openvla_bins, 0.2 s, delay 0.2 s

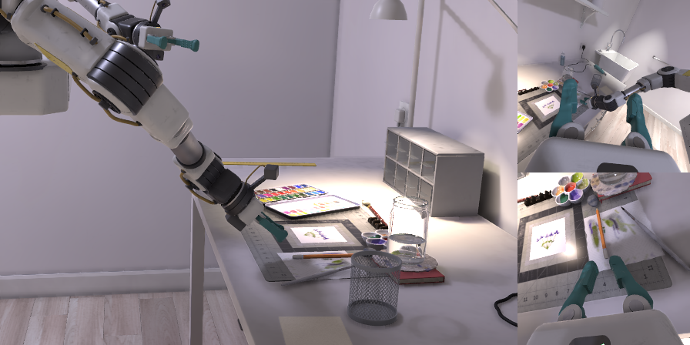R 37 114 1380, 73 62 29, 19 24 -95, 17. L -168 -269 1489, 70 27 -66, -69 6 -72, 72. Camera 505, 4 -97 -24

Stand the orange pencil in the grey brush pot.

128 129 129 128 128 128 61 128 128 128 128 128 128 255
